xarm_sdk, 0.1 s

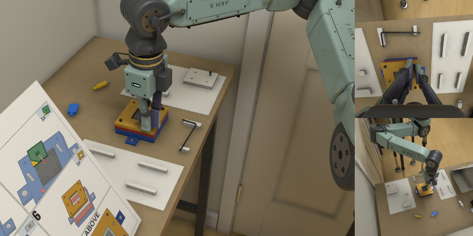R 607 -167 46, 0 0 -100, 30 95 0, 5. Base. Camera 494 461 594, 6 -76 -64, -99 -10 3
arm.set_servo_cartesian([606.6, -167.2, 46.0, 179.9, 0.0, 162.4])
arm.set_gripper_position(35)
base.move(0.0, 0.0, 0.0)

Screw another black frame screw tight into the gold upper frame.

arm.set_servo_cartesian([605.5, -169.1, 45.0, 180.3, -0.2, 139.9])
arm.set_gripper_position(0)
base.move(0.0, -0.1, 0.0)
